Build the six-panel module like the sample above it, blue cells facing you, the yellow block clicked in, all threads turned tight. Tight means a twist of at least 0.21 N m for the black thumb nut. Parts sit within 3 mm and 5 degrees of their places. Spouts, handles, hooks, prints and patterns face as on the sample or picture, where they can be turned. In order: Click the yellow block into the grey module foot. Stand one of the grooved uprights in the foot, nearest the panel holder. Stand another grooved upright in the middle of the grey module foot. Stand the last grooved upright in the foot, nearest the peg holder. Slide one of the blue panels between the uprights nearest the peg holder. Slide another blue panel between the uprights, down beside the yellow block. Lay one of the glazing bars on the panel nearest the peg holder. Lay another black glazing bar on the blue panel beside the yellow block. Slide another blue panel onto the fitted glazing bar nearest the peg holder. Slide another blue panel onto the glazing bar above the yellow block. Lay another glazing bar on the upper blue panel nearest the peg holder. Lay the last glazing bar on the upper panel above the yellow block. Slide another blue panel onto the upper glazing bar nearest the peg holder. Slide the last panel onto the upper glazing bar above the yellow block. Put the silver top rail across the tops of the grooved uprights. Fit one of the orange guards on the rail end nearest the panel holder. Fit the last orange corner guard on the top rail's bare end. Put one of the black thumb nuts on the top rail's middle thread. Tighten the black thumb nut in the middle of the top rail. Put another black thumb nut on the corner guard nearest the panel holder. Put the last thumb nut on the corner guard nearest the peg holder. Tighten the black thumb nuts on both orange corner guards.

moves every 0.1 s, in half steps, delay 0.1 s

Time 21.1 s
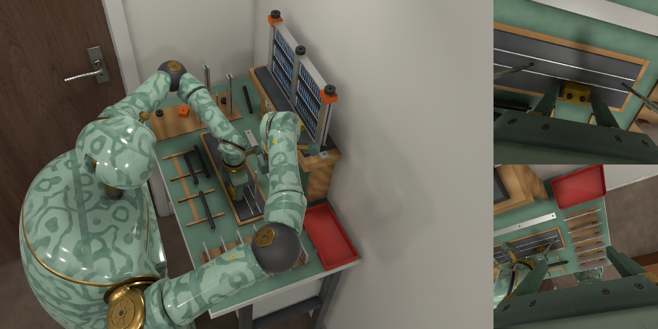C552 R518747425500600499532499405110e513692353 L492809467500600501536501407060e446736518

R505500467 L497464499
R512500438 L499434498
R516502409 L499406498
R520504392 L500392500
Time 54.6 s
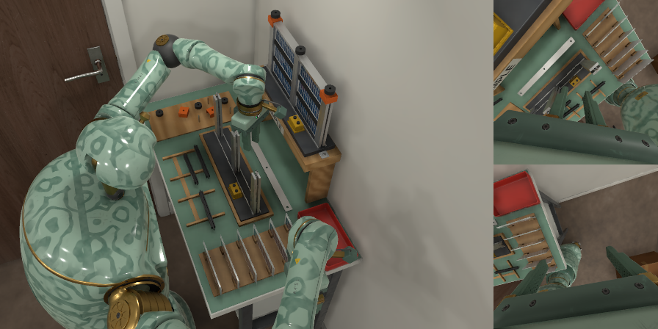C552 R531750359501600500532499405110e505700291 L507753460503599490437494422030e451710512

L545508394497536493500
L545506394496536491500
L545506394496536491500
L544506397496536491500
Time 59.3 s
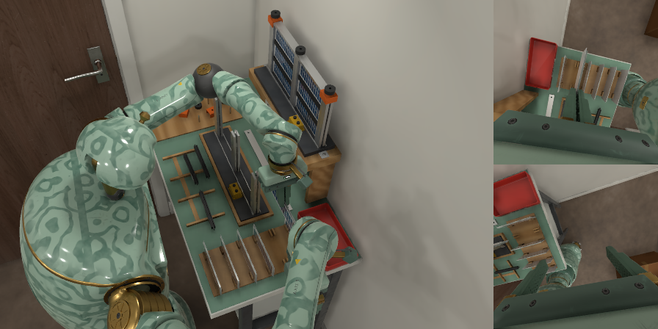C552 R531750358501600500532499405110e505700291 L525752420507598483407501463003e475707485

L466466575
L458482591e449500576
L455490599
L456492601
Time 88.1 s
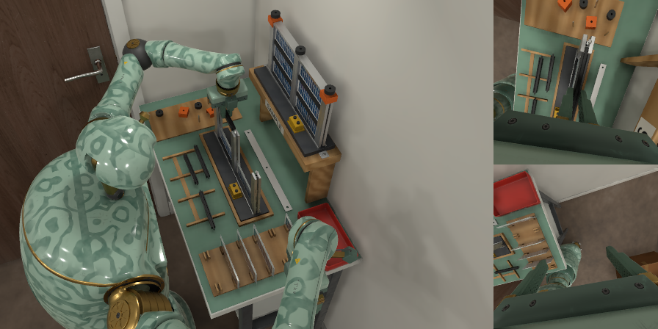C552 R531750359501600500532499405110e505700291 L485767509493599514593501537012e422722526

L497518499
L499542498
L500566500
L498584501
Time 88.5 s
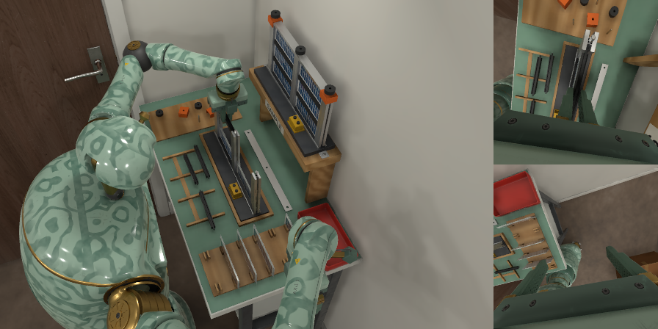C552 R531750359501600500532499405110e505700291 L485775509493599514593502537012e422726527

L498592501
L497590499
L499572498
L499554498
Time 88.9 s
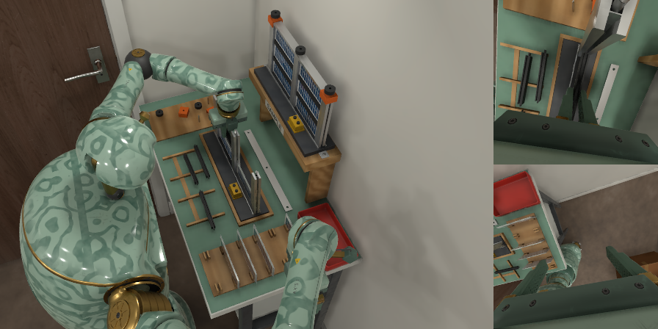C552 R531750359501600500532499405110e505700291 L485794509493599514593502537012e421733527

L500530500
L498514501
L498504501
hold
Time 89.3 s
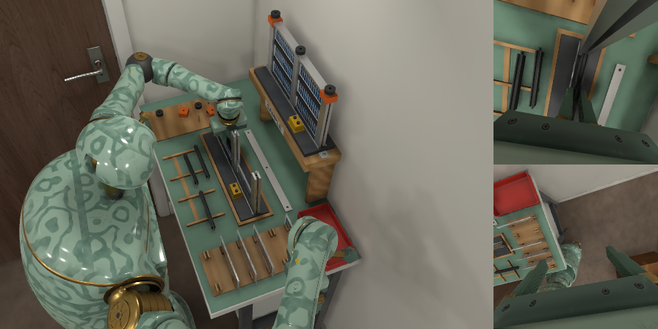C552 R531750359501600500532499405110e505700291 L484798509493599515593501537012e422735527

L499500498
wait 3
L500500500500500500527
hold
hold
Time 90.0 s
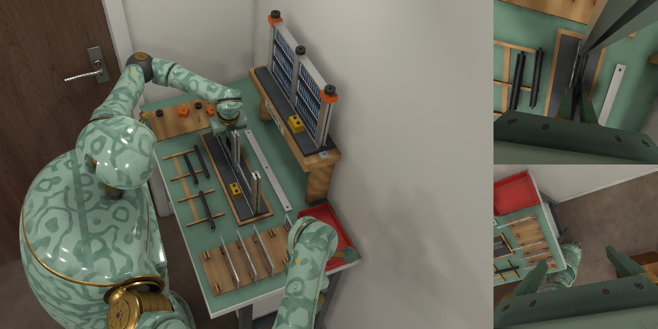C552 R531750359501600500532499405110e505700291 L485798509493599515593501537039e422735527

hold
L498488501
L498466501
L499438498
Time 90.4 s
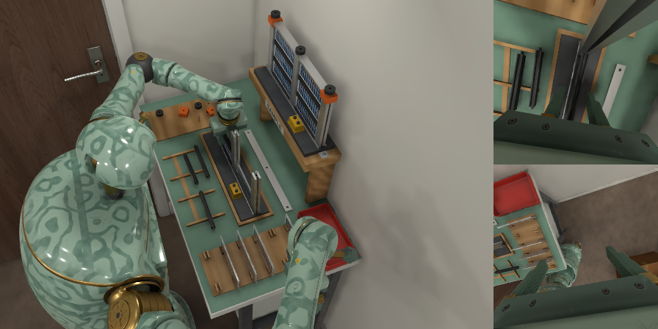C552 R531750359501600500532499405110e505700291 L484797509493599515593501537039e421734527

L499412498
L493412494e492458501
L483432488497500499500e487468501
L467470480
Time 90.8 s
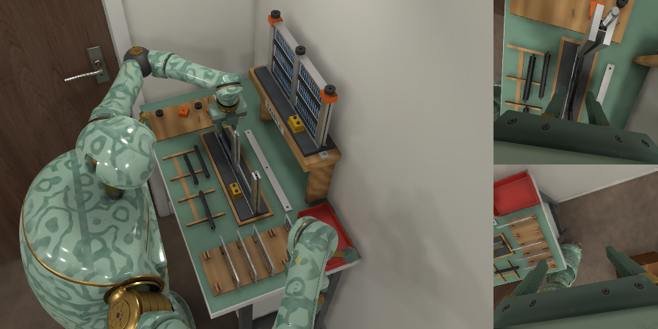C552 R531750359501600500532499405110e505700291 L484780508493599514593501537039e420727527

L449514470495502498500
L440544464492502497500
L431562459492500497500
L428570456492500497500
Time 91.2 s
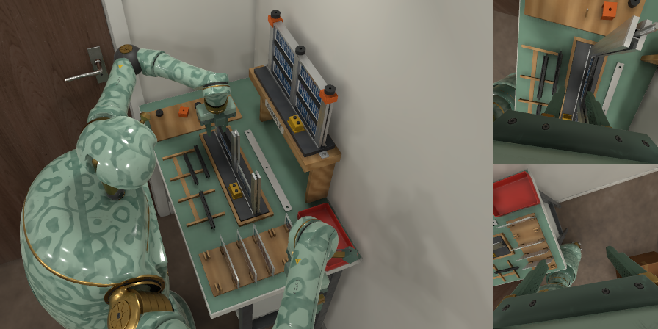C552 R531750359501600500532499405110e505700291 L473784501496599510593500536039e409730528

L428570456492500497500
L433570458492500497500
L439570462492500497500
L455556472493500499500
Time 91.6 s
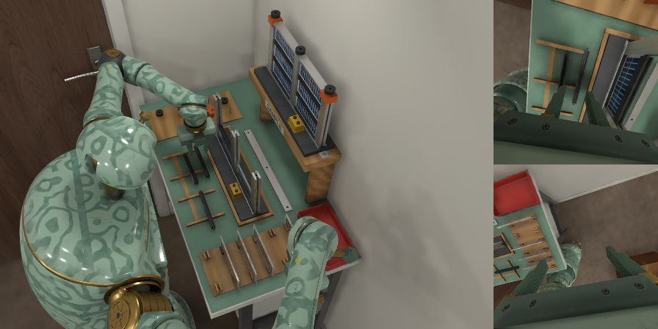C552 R531750359501600500532499405110e505700291 L459799492498600505593500536039e398733527

L479526487
hold
hold
L500498500
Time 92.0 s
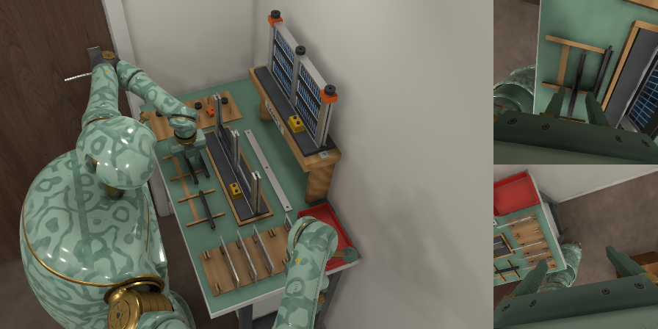C552 R531750359501600500532499405110e505700291 L454804490498600503593501536039e396734527

hold
hold
L500512500
L500526500
L500532500
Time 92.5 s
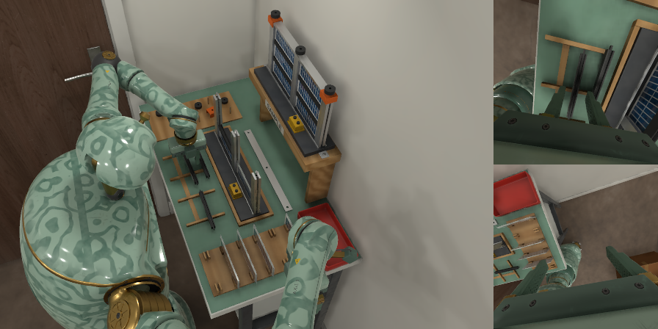C552 R531750359501600500532499405110e505700291 L454807490498600503593501536039e397734527

L500530500
L499524498
L499516498
hold
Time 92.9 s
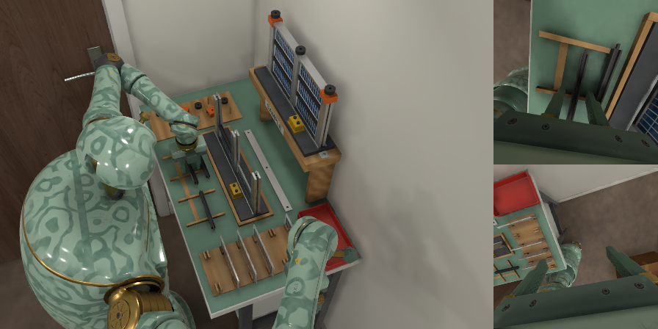C552 R531750359501600500532499405110e505700291 L454813490498600503594501535039e398736527

hold
L500498500500500500470
hold
hold
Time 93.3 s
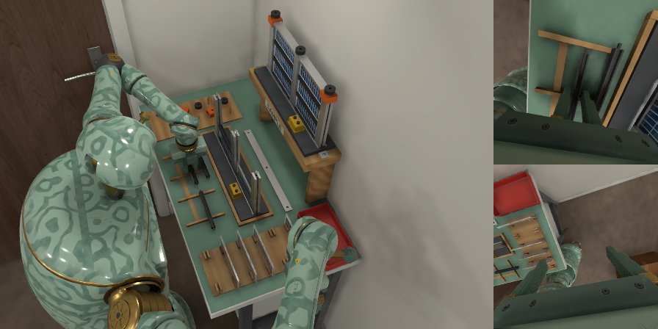C552 R531750359501600500532499405110e505700291 L454813490498600503593501535012e398736527

L498500501
L500494500
L505470496500500500496
L516440491
L529422481503500501500
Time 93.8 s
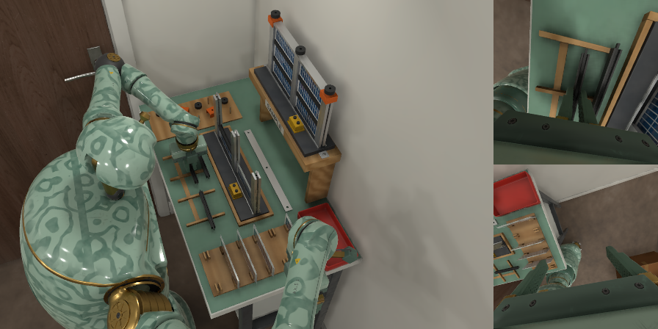C552 R531750359501600500532499405110e505700291 L455809489498600503593501536012e399735527

L542416472505500502500e566486505
L549416467505500502500
L551416468505500502500
L551414466503500503500
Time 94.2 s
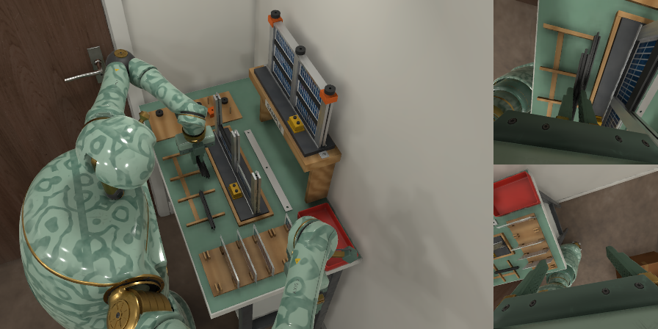C552 R531750359501600500532499405110e505700291 L464791484497600506593500536012e414732528

L551414466503500503500
L551414466505500502500
L549416467505500502500
L551416468505500502500
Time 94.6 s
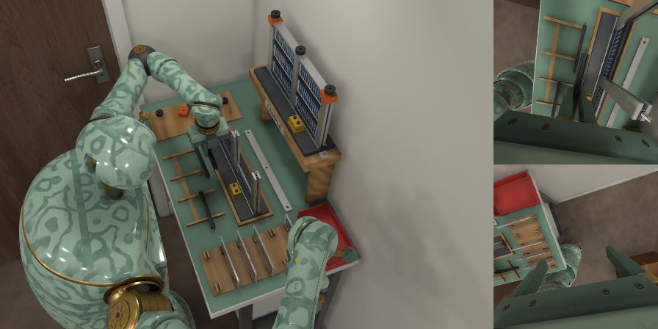C552 R531750359501600500532499405110e505700291 L475773477496599509593500536012e432724524

L554422469
L565440473503500501500
L576462479504500500500
L579488486505500502500
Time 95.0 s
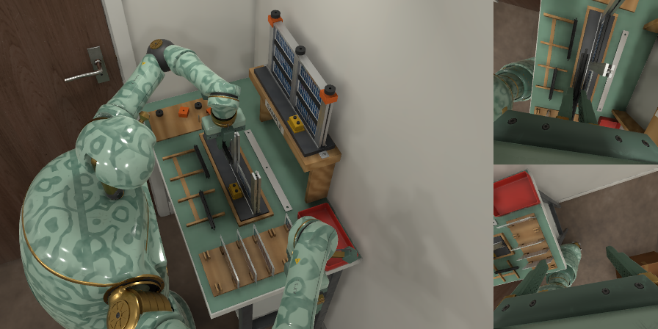C552 R531750359501600500532499405110e505700291 L488759471494599512593501536012e446715517

L570508490
L542512496502500499500
L515506500
hold
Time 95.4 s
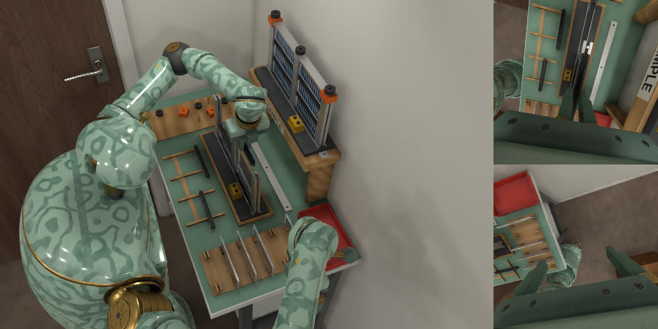C552 R531750359501600500532499405110e505700291 L501759469493599514593501536012e454714512

hold
hold
L498506501
L498514501
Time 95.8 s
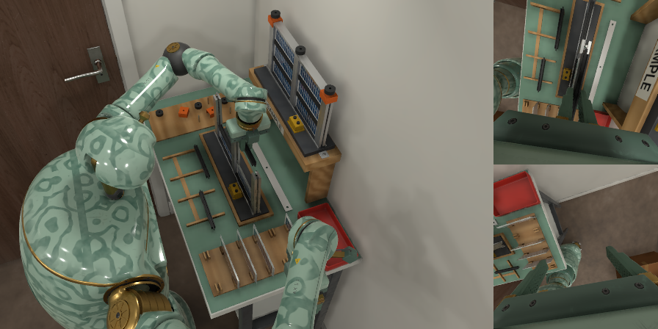C552 R531750359501600500532499405110e505700291 L500759469494599514593501536012e453714512

L498524501502500499500
L500530500
L500528500
L499520498
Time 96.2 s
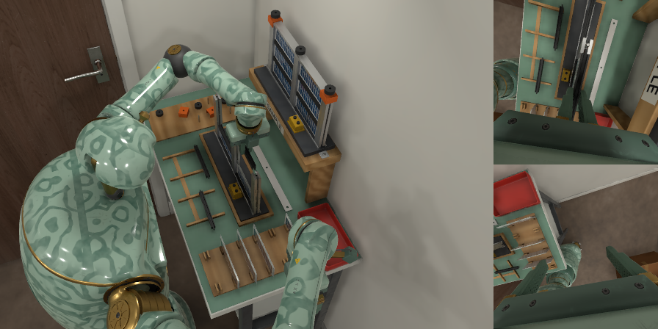C552 R531750359501600500532499405110e505700291 L500764469494599515593500536012e454717512

L497512499
L500506500
L500504500
hold
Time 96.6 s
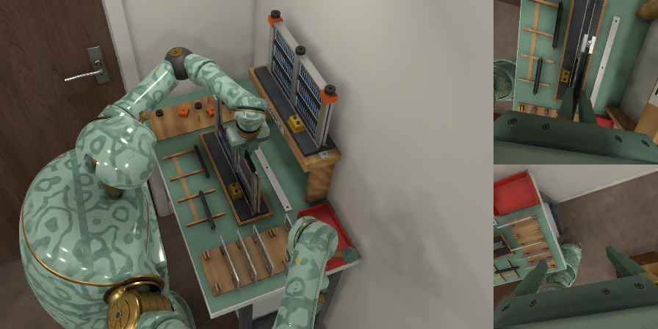C552 R531750359501600500532499405110e505700291 L500767469494599515593500536012e454719513

hold
hold
L497518499
L498540501
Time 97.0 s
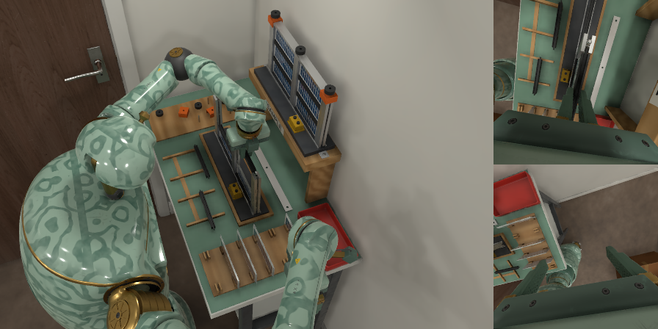C552 R531750359501600500532499405110e505700291 L500769469494599515593500536012e454720513

L498566501
L500584500e502542504
L500590500
L497590499
